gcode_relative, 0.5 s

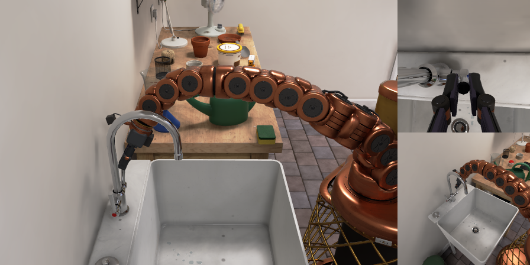R 614 -564 991, 43 -23 -87, -65 -75 -13, 13. Camera 1139 337 1730, -58 -62 -53, -72 69 -1

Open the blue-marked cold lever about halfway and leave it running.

G91 G1 X-24.0 Y24.0 Z-15.7 A-2.0 B-1.6 C0.1 S8.1
